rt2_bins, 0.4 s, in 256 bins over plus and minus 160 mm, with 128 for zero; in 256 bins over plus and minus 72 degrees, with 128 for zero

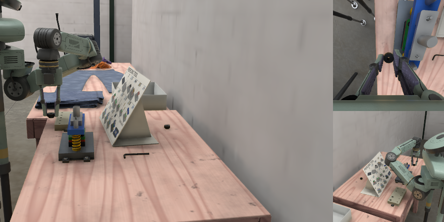R 207 -469 162, 0 0 -100, 94 -35 0, 25. Base. Camera -191 -1710 497, 56 79 -25, 82 -58 4

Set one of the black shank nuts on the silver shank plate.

0 176 110 159 128 128 138 211 128 128 128
